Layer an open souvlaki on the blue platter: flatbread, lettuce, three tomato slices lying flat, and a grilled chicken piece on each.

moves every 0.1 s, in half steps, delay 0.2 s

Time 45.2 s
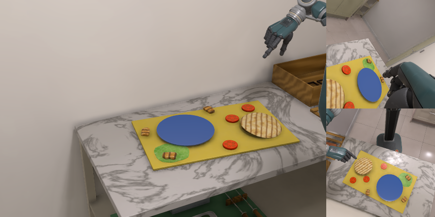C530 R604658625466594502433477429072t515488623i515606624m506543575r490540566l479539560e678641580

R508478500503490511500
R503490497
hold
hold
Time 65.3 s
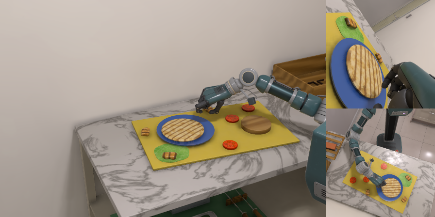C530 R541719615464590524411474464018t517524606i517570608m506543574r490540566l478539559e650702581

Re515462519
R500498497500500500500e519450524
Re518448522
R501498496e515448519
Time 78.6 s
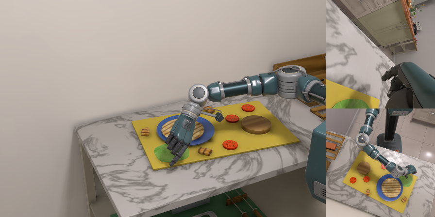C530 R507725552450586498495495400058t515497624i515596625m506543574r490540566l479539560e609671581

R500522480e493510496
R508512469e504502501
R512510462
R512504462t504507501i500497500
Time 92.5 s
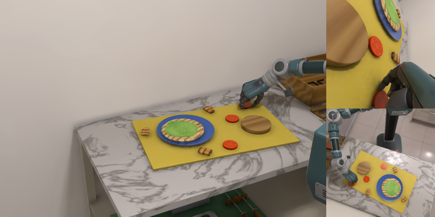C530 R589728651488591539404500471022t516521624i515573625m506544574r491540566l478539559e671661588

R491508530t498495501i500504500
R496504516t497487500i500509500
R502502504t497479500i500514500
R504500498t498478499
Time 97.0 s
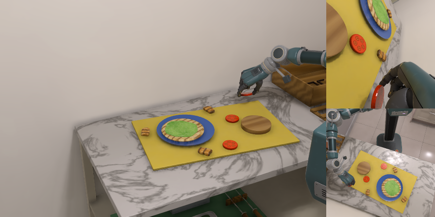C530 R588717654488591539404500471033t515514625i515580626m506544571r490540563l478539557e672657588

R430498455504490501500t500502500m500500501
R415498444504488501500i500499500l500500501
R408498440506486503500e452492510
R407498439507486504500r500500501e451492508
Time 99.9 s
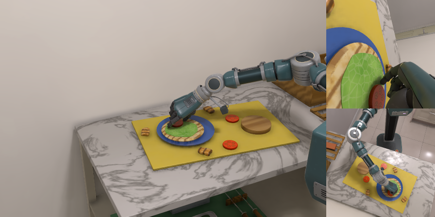C530 R514723610467584543421500439043t515507624i515586625m506543574r490540566l479539559e624658587

R501472496
hold
hold
hold
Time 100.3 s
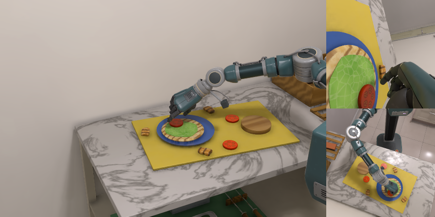C530 R514717610466584543421500439043t515507624i515586625m506543574r490540566l479539559e625655587

R513492498500506500500t500506500i500494500e507484501
R528488499499514499500t500511500i500488500e521462501
R547486503496526499500t500512500i500488500
R558494506496534499500t500501500i500498500e534442499
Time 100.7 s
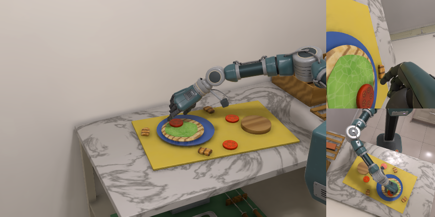C530 R516716610468584544419500441039t515510624i515583625m506543574r490540566l479539559e627651588

R565496507496538499500t501505499i501495499m500500498r500500499l500500499e534442496
R568498507493540499500t500501500i500498500m499500500r499500500l500500501e535450495
R568498507491542497500t500503500m500500501r500500501e541466498
R568498507493542499500t500502500i500498500m500500501r500500501l501500500e554500507
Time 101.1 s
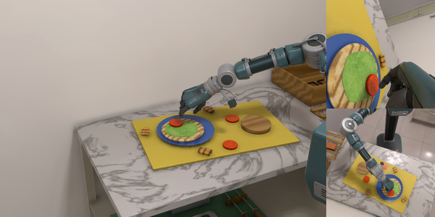C530 R530715612481586547406498465025t515519624i516573625m506543573r490540565l478539559e634639587

R567498508493542499500t501508499i501492499m500500498r500500498l501500498e564528514
R568500510494542500500t500502500i500499500m500501500r500500499l500500499e567540514
R570502511494542500500t500506499i500495499m500500499r500500499l500500499e558532508
R574508509494540497500t499497501i499504501m500500501r500500501l500500501e554524504
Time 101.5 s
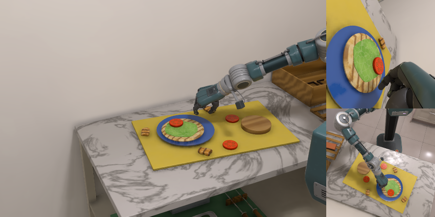C530 R543715614493588546400498491018t516523624i516569625m506543573r490540565l479539559e647642589

R577514509494538497500m500500501e550516500
R575518511496536499500
R561516508496530499500
R543512505496520499500
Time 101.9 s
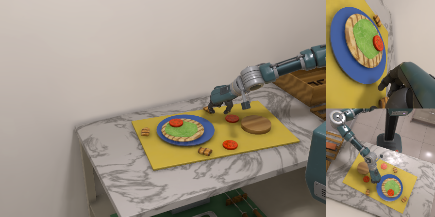C530 R559718617507590542402498519021t515522625i515572626m506544574r490540566l479539559e659646589

R521506501499510499500
hold
hold
hold
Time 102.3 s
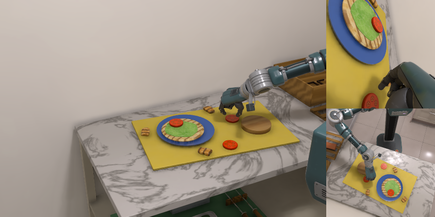C530 R567720618512591539405499531022t515521625i515573626m506544574r490540566l479539559e662647589

R501518496
R504536496
R506544500
R504540507500498500500e502536504
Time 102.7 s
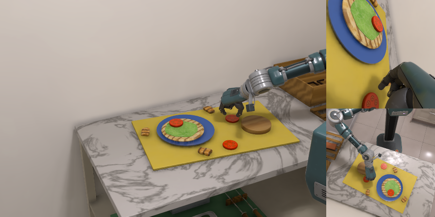C530 R567723618512591539405499531022t515521625i515573626m506544574r490540566l479539559e662649589

R505526524500490500500
R505510541500480500500
R507510562500472500500
R507510571500466500500e510506498
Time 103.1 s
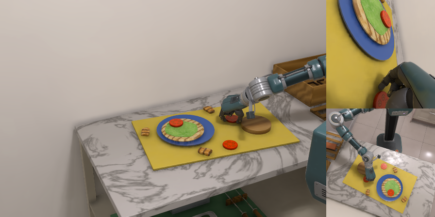C530 R568728621511591540404500527024t515520625i515573626m506544574r490540566l479539559e663653589

R507510571500466500500e503510500
R507510568500468503500e499516501
R506510566501468501500t499501500e497534503
R506508566501468501500t498501499e494558506
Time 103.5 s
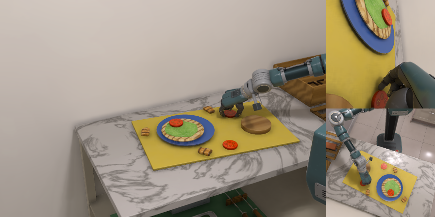C530 R568728634502591540400500505023t516520625i515573626m506544574r490540566l479539559e663653589

R506508564501468501500e486562503
R506508555500472503500
R504508542501476501500t499500500
R504506534501482499500i500499500
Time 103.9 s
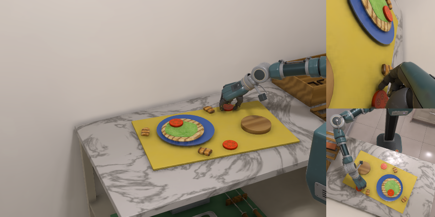C530 R569729647493591540401500483023t515521624i515574625m506544574r490540566l479539559e660663590

R503504525501486499500t500493501i500504500
R502500513t500486501i500511500
R503498500t501480500i500517499
Rt501479499i500517499
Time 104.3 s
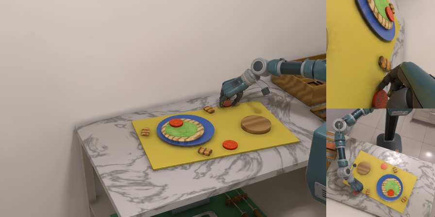C530 R569729653488591539404499471025t514520624i515576626m506544574r490540566l479539559e656667590

Rt502485499i500510499
Rt501491499i500499500
R499496501t500502500
R493496513t500507501i500495501
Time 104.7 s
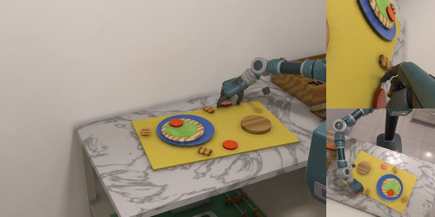C530 R570729653488591539404500471055t515498624i515593625m506544574r490540566l479539559e657666590

R491500521t500508501
R491506521
R493512516t500503500
R496518507
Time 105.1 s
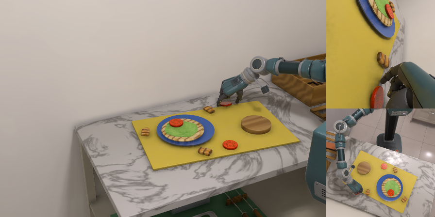C530 R569729657488591539404500471047t515504624i515588626m506544574r490540566l479539559e652668591

R499516501
hold
R501508499
hold
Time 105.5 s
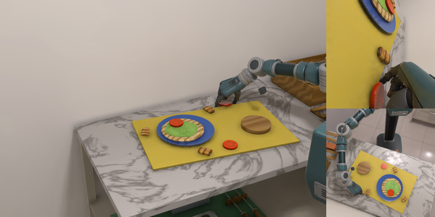C530 R568731659488591539404500471046t514505624i515588626m506544574r490540566l479539559e649670591

hold
R506500494
R510494487t501504501i500498500
Rt501505500i500496500
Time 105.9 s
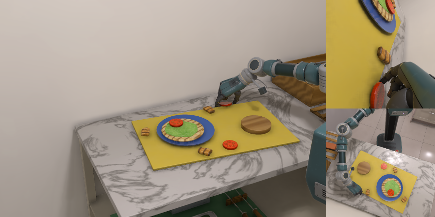C530 R568731658488591539404500471046t514505624i515588626m506544574r490540566l479539559e650670590

R504494490
Ri500496500
Rt501504500i501496500
R501496496i501496500
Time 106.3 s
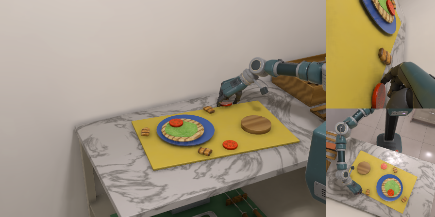C530 R569731657488591539404500471040t514509624i514585625m506544574r490540566l479539559e652669591

Rt501502500i501498500
Rt501503500i500496500m500500498r500500498l500500499
Rt501503500m500500497r500500497l500500498
Rm500500497l500500497
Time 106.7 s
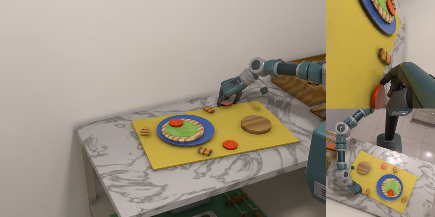C530 R569731657488591539404500471037t514511624i515582625m506544574r490540566l479539559e652669591

Rt501504500i501496500m500500497r500501498
Rr500501498l501501498
R500496494t501504500
R501484493t501504500m500500499
R503470489
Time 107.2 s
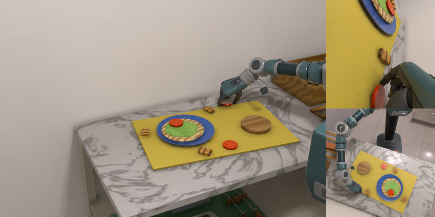C530 R569731657488591539404500471035t514513624i515580626m506544570r490541562l479540556e652669591

R508452474t501504500i500496500e528472499
R512444459e540462499
R513446457t500504500
R509458464
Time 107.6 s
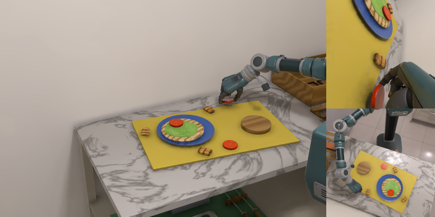C530 R570723653488591539404500471033t515514625i515579626m506544569r490541562l479540556e658663590

R507480479t500503500
Ri500498500m500500501r500500501l500499501
Rm500500502
Rt500502500
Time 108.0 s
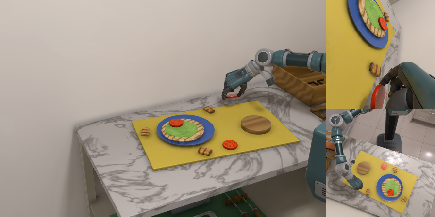C530 R572717649488591539404500471033t515514625i515579626m506544569r490541562l479540556e663660590

R497498494m500500502r500500501l500500501
R487498485500498500500
R472498471501494501500r500500501l500500501
R454496453504492501500i500498500m500500501r500500501
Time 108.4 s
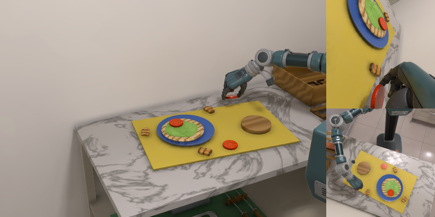C530 R571717648488591539404500471033t515513625i515580626m506544572r490541563l478539557e663660590

R439498439506490503500l501500501
R429498430506486503500
R425498425506486503500r500500501
R423498424506486503500
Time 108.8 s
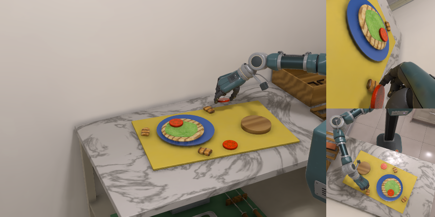C530 R559717637483590541407499464034t515513625i515580626m506544572r490541564l479539558e659660590

R423498424506486503500
R425498425504486504500
R425498425504486504500
R423500427506486503500
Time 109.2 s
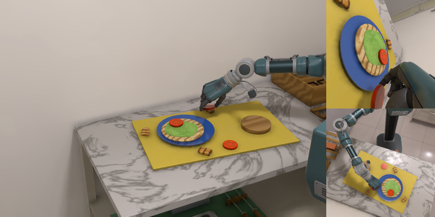C530 R542717622477588542411499454034t515513625i515580626m506544573r490541565l479539558e650660591

R422498426506486503500
R423498424506486503500
R425498425506486503500
R429502430506486503500
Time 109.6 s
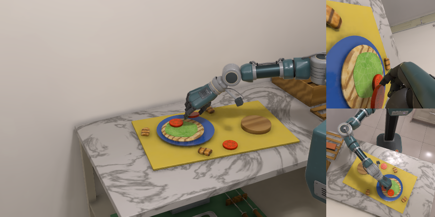C530 R525717608472586543416499446034t515513625i515580626m506544573r490541565l479539558e637661590

R436506437504488504500
R461520460503492503500
R484532482
R498534496
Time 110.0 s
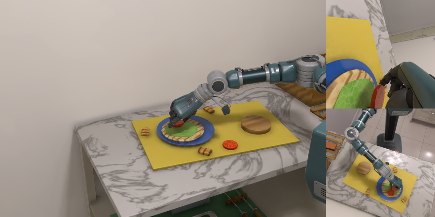C530 R512719596467584543421500439034t515513625i515580626m506544573r490541565l479539558e626663588

R500526497t500502500e483468498
Rt500500499i500500499m500500501l500500501
Rt500496500i500504500r500500501
R501502496t500494500i500506500m500500502
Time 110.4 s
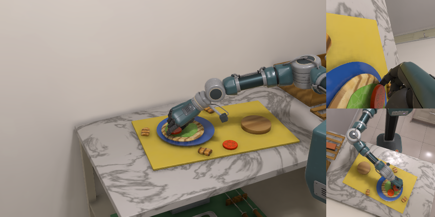C530 R512724596466584543421500439034t515513625i515580626m506544573r490541565l479539558e624660587

Rm500500501l500500501
hold
R501496496
R501484496t500498500
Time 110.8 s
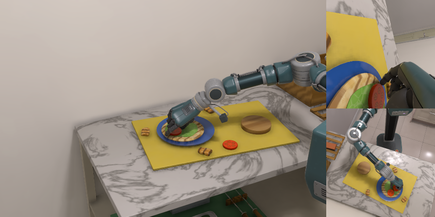C530 R512725596466584543421500439042t515508625i515586626m506544574r490541566l479539560e624660587

R501468496
R500462497t500499500
R500466497t500501500
R500478497
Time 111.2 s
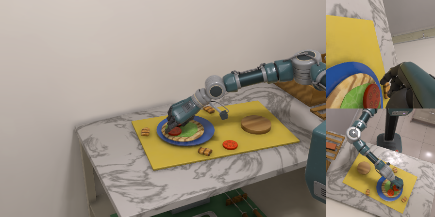C530 R512720595466584543421500439044t515506625i515586626m506544574r490541566l479539560e625658587

hold
hold
hold
R517494494500504500500t500504500i500496500
R534488491499508499500t500510500i500490500
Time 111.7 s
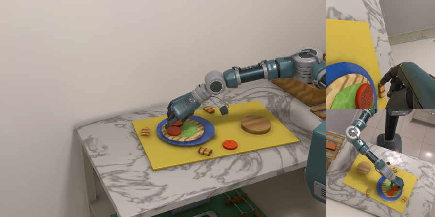C530 R512717595466584543421500439043t515507625i515586626m506544574r490541566l479539560e625657588

R560486486499514499500t500510500i500490500e550464509
R580492482497520497500t500510500i500495500e564460508
R596496481494524497500t500503499i500496499l500500499e578468508
R600500479494524497500t500499500i500497500l500499500
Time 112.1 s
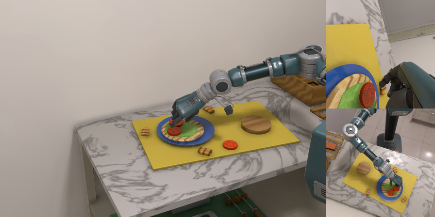C530 R521715594470584544417500444029t515516625i515577626m506544574r490541566l479539560e635650589

R603504479494524497500t500498500i500499500
R600508479494524497500t501505499i501495499m500500499l501500500
R593514481494522497500t500502500i500498500m500500501
R583520482497516497500t500503500i500496500m500499500l500501500
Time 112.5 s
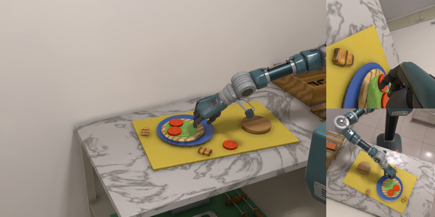C530 R542716590479587545409499459027t515517624i515574626m506544574r490541566l479538560e653650590

R563520486497512497500t500507499i500492499m500500498r500500498l500500498
R542514490499508499500t500501500i500501500m500501500r500499500l500500501
R520508494t500499500m500501501l500500501
R507502496l500500501
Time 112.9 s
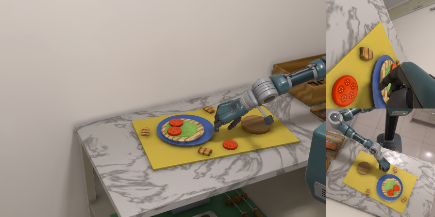C530 R558719587485588545405499470017t515524624i516568625m506543573r490541565l479539559e666654589

hold
hold
R501516493
R501532490e490508502
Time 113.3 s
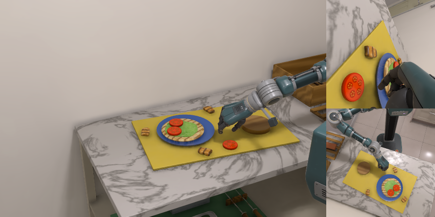C530 R560720587485588545404499471022t515521624i516573625m506544574r490540566l479539560e666654589

R503540489e490516502
R502536486e493518502
R502528472
R497516456500500500500
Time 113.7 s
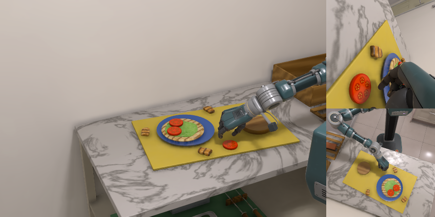C530 R560727586486588545404499471022t515521624i515573625m506544574r490540566l479539560e665657589

R494506442
R496504435
R497504439
R496504449t502500501
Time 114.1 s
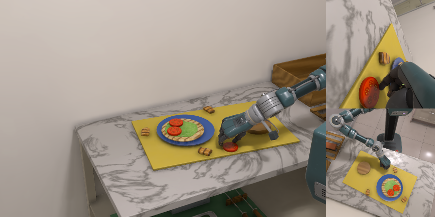C530 R559729577485588546404499471023t513520624i515572625m506544574r490540566l479539560e661660590

R496504458t503500501
R498504465t503498501i500504501
R498500476t504492500i500511500
R498496490t505485500i501519500
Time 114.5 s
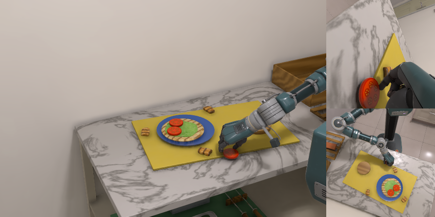C530 R558729568485588546404499471024t512519625i515572625m506544574r490540566l479539560e657662591

R499496499t505483499i501520499
Rt504485499i500508500
Ri500499500
R501498496t499501500i500495500
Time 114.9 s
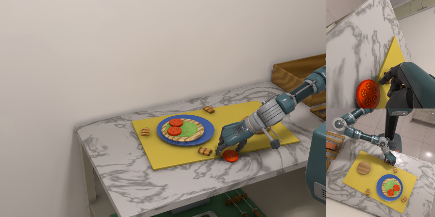C530 R558729567486588545404499471051t517502624i515593625m506544574r490540566l479539560e657661591

R504498484t497505500
R508500474t497506500
R508506472
R506512476
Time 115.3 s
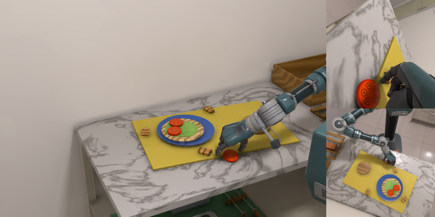C530 R559729565486588545404499471048t516503624i515588625m506544574r490540566l479539560e656662591

R504518482
R503518489e494506500
R501514493
hold
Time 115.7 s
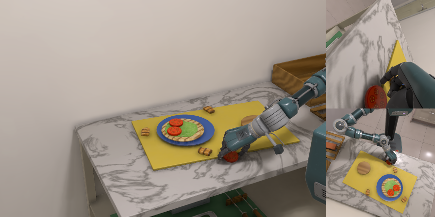C530 R560731561486588545404499471046t515505624i515588625m506544574r490540566l479539560e655664591

Rt502501501
hold
R500504500t503502501
R501502501i501501501
R503500503t504502501
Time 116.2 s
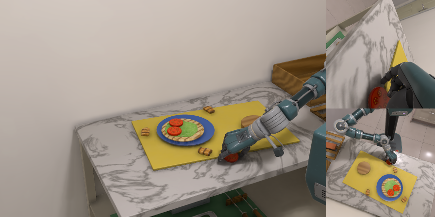C530 R560732561486588545404500471046t513505624i515587625m506544574r490540566l479539560e654664591

Rt504502500
R501502501t502500500
Rt501502500i500497500m500500498r500501499l500500498
Rm500500497r500501498
Ri500497500m500500497r500500497l501500497
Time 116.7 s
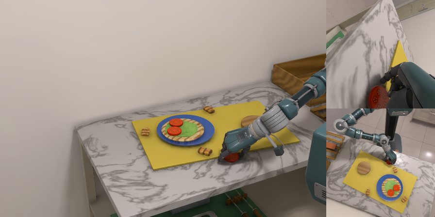C530 R560732561486588545404500471044t515506625i515587626m506544573r490540565l479539558e655664591

Ri500497500m500500497r500500497
Rl500501498
Rm500500498
Rt501503500i500498500
R499494501
R500482503
R496464513t500503500i500498500
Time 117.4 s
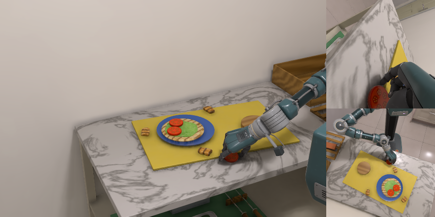C530 R560732561486588545404500471043t515507625i515585626m506544569r490540562l478540556e655663591

R491450527t500503500i500498500
R487446537i500497500m500499505r500500504l500499504
R489460529t500503500i500497500
hold
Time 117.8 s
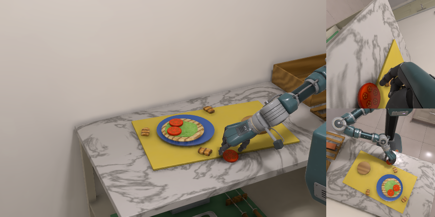C530 R559723567486588545404499471037t515511625i515582626m506544570r490540563l478540556e658658590

Rt500499500
Rt500501500i500498500
R501498501t500500499
R503498511t500504500i500495500
R505498515t500505500i500494500
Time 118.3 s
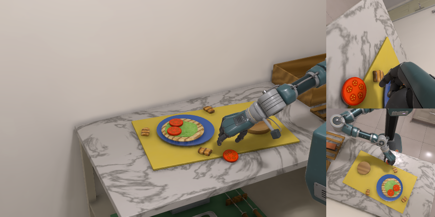C530 R558720568486588545404499471034t515512625i515579626m506543574r490540566l478539560e659657590

R504500510t500505500
Rt500504500
Rt500501500i500497499
Rt500506499i500493498m500500499r500500499l501500499
